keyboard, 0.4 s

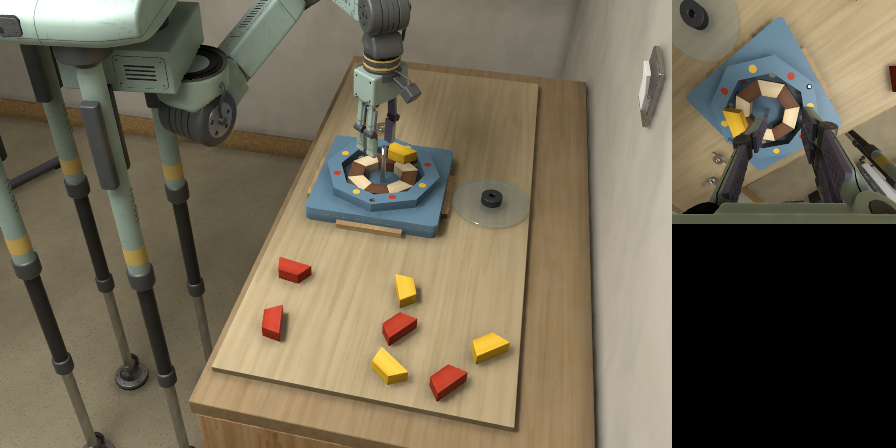R 76 752 1120, 0 100 0, -75 0 -66, 45. Base. Camera 1771, 0 65 76, 100 0 0

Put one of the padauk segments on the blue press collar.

> a56 f13 s102 e14
